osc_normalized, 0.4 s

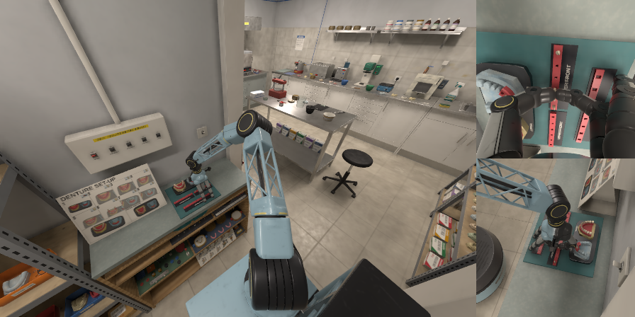R 775 -46 26, 5 0 -100, -100 -8 -5, 0, tips 0 -12 158, 30 111 168, 0 8 159, -30 110 168. Camera 10 155 914, 63 -44 -64, -57 -82 0

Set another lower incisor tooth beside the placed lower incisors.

[0.128, 0.054, 0.226, -0.001, 0.004, -0.118, 1.00, 0.000, 0.000, 0.000, 0.000, -0.008, 0.006, 0.000, -0.007, -0.001, 0.000, -0.065, 0.036]
